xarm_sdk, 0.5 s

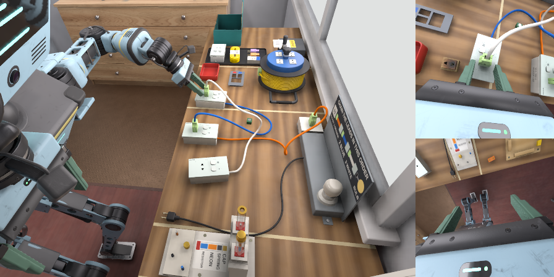R 390 -187 314, 0 0 -100, 0 -100 0, 110. L 478 482 67, 67 -1 -74, -1 -100 1, 42. Base. Camera 634 -314 634, -12 68 -72, 99 13 -5
right.set_servo_cartesian([389.9, -187.0, 314.5, -180.0, 0.0, 0.0])
right.set_gripper_position(850)
left.set_servo_cartesian([477.9, 482.4, 67.5, 179.3, -42.4, 0.1])
left.set_gripper_position(326)
base.move(0.0, 0.0, 0.0)

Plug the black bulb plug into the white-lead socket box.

right.set_servo_cartesian([389.7, -187.0, 314.5, -180.0, 0.0, 0.0])
left.set_servo_cartesian([423.7, 408.0, 100.9, 180.2, -24.4, -2.0])
left.set_gripper_position(265)
base.move(0.0, 0.1, 0.0)
